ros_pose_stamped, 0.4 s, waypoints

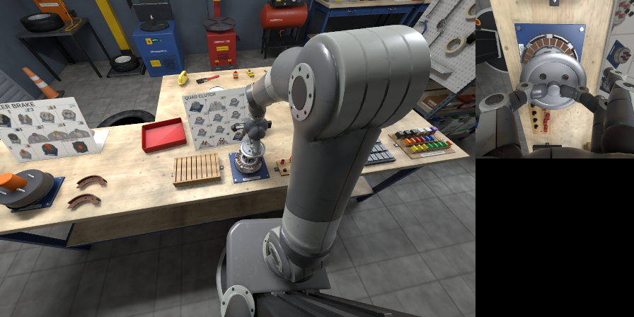R 502 61 144, 0 0 -100, 100 9 0, 18, tips 0 -24 158, 30 95 176, 0 18 160, -30 94 176. Camera 12 154 746, 58 -2 -82, -4 -100 0
pose: {position: {x: 0.5024, y: 0.0608, z: 0.1436}, orientation: {x: 0.674, y: 0.738, z: 0.002, w: 0.001}}
gripper: {position: 0.0184}
thumb: {thumb_x: 0.0000, thumb_y: -0.0238, thumb_z: 0.1576}
index: {index_x: 0.0303, index_y: 0.0951, index_z: 0.1765}
middle: {middle_x: 0.0000, middle_y: 0.0180, middle_z: 0.1602}
ring: {ring_x: -0.0303, ring_y: 0.0943, ring_z: 0.1763}

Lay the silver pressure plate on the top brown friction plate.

pose: {position: {x: 0.4887, y: 0.0768, z: 0.1236}, orientation: {x: 0.660, y: 0.751, z: 0.000, w: -0.001}}
gripper: {position: 0.0039}
thumb: {thumb_x: 0.0000, thumb_y: -0.0189, thumb_z: 0.1554}
index: {index_x: 0.0303, index_y: 0.0958, index_z: 0.1760}
middle: {middle_x: 0.0000, middle_y: 0.0100, middle_z: 0.1566}
ring: {ring_x: -0.0303, ring_y: 0.0940, ring_z: 0.1764}
